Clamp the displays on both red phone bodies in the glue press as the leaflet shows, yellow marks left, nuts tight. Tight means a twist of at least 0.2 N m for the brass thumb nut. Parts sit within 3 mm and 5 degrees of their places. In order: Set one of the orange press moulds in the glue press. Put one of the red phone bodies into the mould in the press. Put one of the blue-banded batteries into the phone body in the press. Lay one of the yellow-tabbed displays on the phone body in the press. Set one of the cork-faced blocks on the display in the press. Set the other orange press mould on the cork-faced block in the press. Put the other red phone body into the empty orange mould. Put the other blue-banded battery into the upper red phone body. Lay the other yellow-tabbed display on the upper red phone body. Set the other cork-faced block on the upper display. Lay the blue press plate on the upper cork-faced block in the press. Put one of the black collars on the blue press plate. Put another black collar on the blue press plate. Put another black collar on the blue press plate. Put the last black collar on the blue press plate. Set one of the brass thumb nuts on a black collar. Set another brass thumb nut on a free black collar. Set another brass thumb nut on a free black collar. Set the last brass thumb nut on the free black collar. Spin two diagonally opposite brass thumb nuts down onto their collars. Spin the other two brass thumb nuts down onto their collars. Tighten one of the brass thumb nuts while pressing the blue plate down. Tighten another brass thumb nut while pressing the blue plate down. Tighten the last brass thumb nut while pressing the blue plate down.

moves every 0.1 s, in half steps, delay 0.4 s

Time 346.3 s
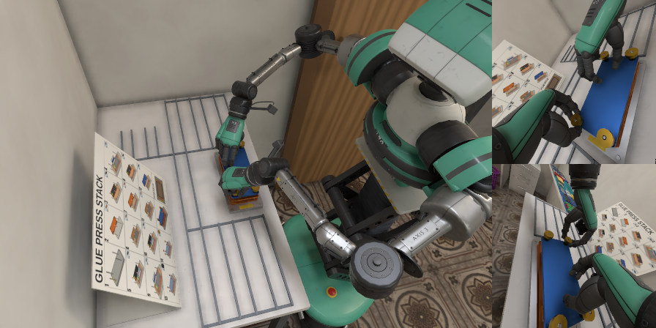C551 R500718432496599490463490408037t515521624i523573626m506573625r490540566l478539560e565664520 L502717398501600500590499457015t513469624i524437624m506440624r490457556l478459551e568660315

Rt501502501
hold
L495498503500506500500
L495498503500518500500t498471488
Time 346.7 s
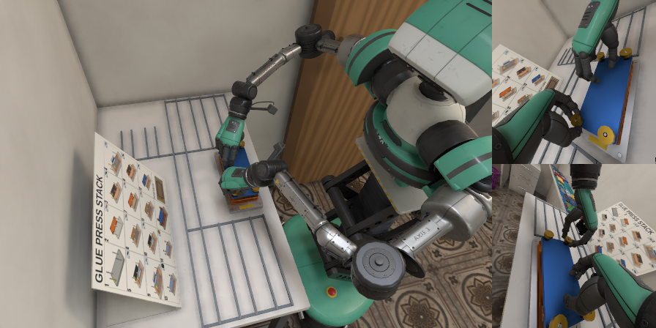C551 R500718432496599490463489408037t515521624i523573626m506573625r490540566l478539560e565664520 L502717398501600500588499453015t513469624i524437624m506440624r490457556l478459551e568659314

R500520498 L495498503500526500500
hold
L495498503502508500500
R502518500
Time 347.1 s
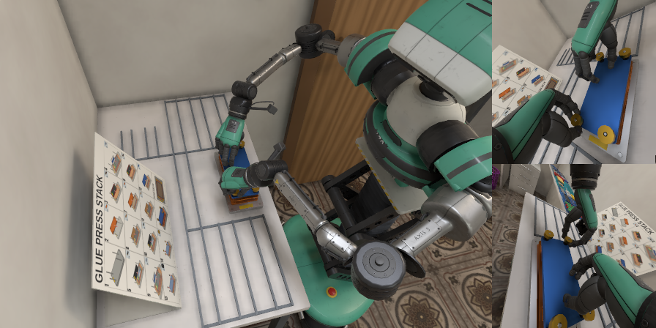C551 R500718432496599490463489408037t515521624i523573626m506573625r490540566l478539560e565664520 L502717398501600500588499452015t513469624i524437625m506440624r490457556l478459551e568659314

hold
hold
R500518498 L497498505500522500500
L497498505500544500500
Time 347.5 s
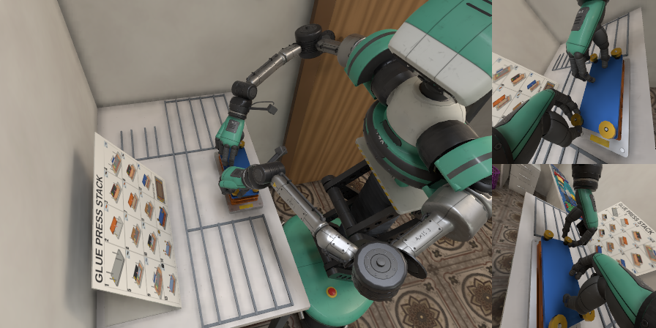C551 R499718432496599490463490408037t515521624i523573626m506573625r490540566l478539560e565664520 L502717398501600500582499443016t514469624i524437625m506440624r490457556l478459551e569658313

L499498506500554500500t505475490i497516494m500507497
L503498507500554500500t514479492i497515495m500510496
L505496507502554500500t514486496i498514496m500508497
L507498507502554498500t513488497i498513497m500506498
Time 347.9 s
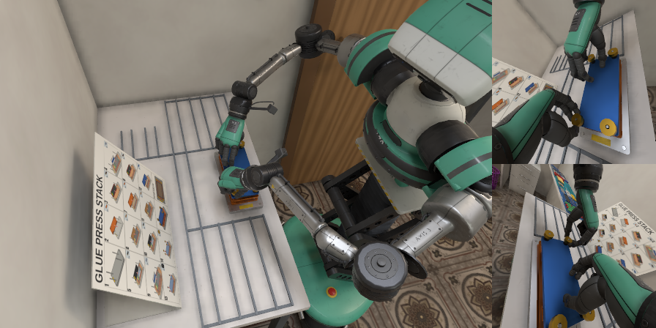C551 R500718432496599490463489408037t515521624i523573626m506573625r490540566l478539560e565664520 L502717398501600500579499439012t508466623i524437625m506441623r490457556l478459551e569658313

R504516501t499503500 L509498508500554498500t512489497
L509500508500554498500t511493499i498511497m499503499
L511502506500554498500t510498501i499509498m499502500
L512502502500554498500t509504503i500506499m500499501
